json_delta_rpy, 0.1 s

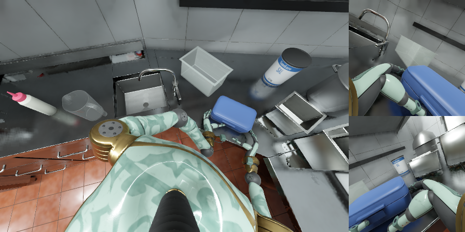R 401 -194 888, 55 78 -31, 82 -58 1, 81, tips 13 -10 103, 17 93 103, 3 90 105. L 421 -49 888, 86 -39 -31, -40 -92 6, 81, tips 13 10 103, 18 -91 103, 3 -90 105. Camera 105 24 1473, 33 20 -92, 52 -86 -1

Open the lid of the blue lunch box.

{"right": {"position": {"x": -2.8, "y": 5.8, "z": -0.1}, "index": {"index_x": 0.3, "index_y": -1.2, "index_z": 0.5}}, "left": {"position": {"x": -2.5, "y": 4.1, "z": 0.3}}}
